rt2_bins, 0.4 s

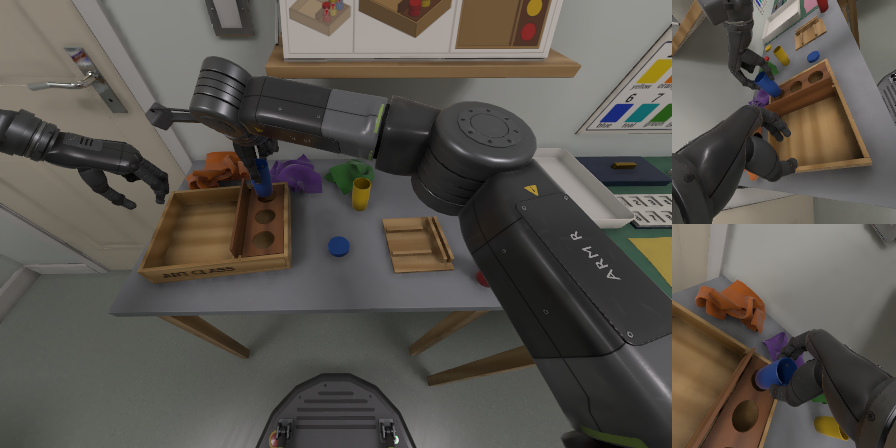R 576 175 135, 0 0 -100, 99 13 0, 36, tips 15 19 125, 23 69 125, 6 70 125, -10 43 56, -22 42 51. L 478 374 142, 0 0 -100, -42 91 0, 35, tips 15 -22 124, 24 -71 125, 6 -72 125, -10 -40 66, -22 -39 59. Base. Head 0 42. Camera 163 4 469, 62 0 -79, 0 -100 0

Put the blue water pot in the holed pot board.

0 128 129 125 126 130 128 199 128 128 128 128 128 128 128 128 128 128 128 128 128 128 128 128 128 128 128 128 128 162 128 128 128 128 128 128 128 128 128 128 128 128 128 128 128 128 128 128 128 128
